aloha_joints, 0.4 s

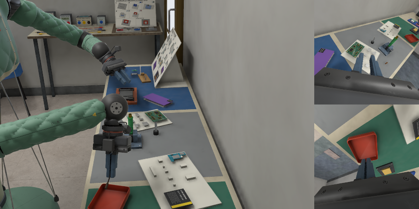R joints 29 57 -30 98 41 -108 119, 718 -601 101, -5 -38 -92, 98 -18 2, 3. L joints 45 45 -65 126 -153 51 40, 697 23 176, 63 -56 -54, -65 -76 2, 20. Torso joints 778. Base. Camera 903 -1485 743, -4 91 -42, 100 3 -2
[0.783, 0.782, -1.140, 2.192, -2.678, 0.884, 0.706, 0.18, 0.511, 0.991, -0.520, 1.716, 0.724, -1.890, 2.078, 0.02, 0.778, 0.000, 0.000, 0.000]

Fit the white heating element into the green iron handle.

[0.734, 0.957, -1.084, 2.240, -2.669, 0.850, 0.767, 0.18, 0.526, 0.980, -0.590, 1.694, 0.635, -1.901, 2.057, 0.00, 0.779, 0.000, 0.000, 0.000]
